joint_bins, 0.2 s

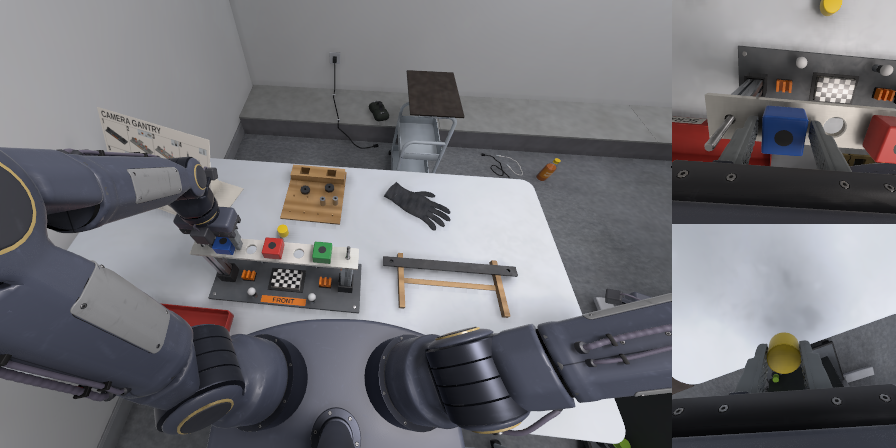R joints 75 30 -1 90 -6 40 -139, 169 -650 94, 0 -1 -100, 93 -38 1, 32. L joints -57 17 -69 124 -5 46 -12, 336 260 229, 0 0 -100, -9 -100 0, 54. Torso joints 538. Base. Head 0 58. Camera 40 -2 787, 53 0 -85, 0 -100 0

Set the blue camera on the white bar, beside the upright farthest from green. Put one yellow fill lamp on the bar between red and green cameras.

128 128 128 128 128 128 128 47 119 123 123 126 123 134 133 126 128 128 128 128 128 128
